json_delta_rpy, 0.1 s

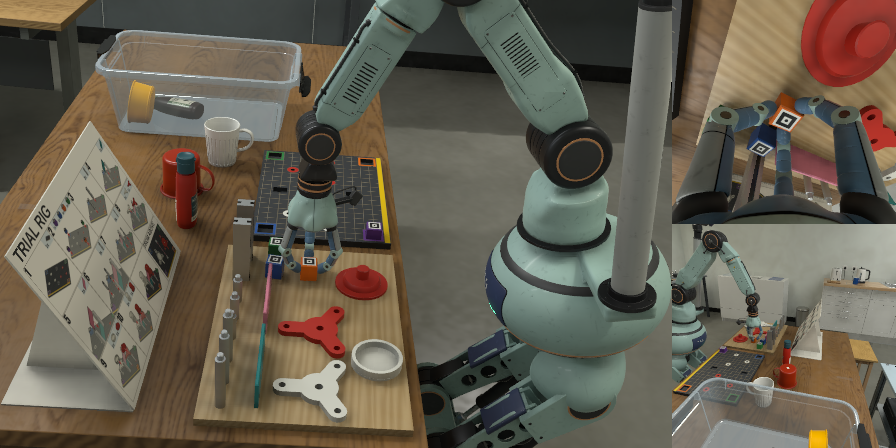R 394 39 46, 0 0 -100, -4 100 0, 27, tips 0 -18 146, 21 11 146, -21 12 146. Base. Camera 416 1236 862, -5 -85 -52, -100 0 8

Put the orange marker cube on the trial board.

{"arm": {"position": {"x": -1.0, "y": -4.1, "z": 5.9}, "grip": 0.08, "index": {"index_x": -0.9, "index_y": 0.3, "index_z": -1.0}}}
